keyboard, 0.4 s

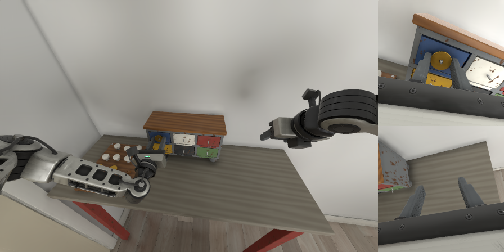R 282 290 306, 7 83 56, 99 0 -11, 62. L -127 379 387, 11 0 99, 98 -14 -11, 36. Base. Camera 526, 0 62 79, 100 0 0

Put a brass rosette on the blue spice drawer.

L> w1 x9
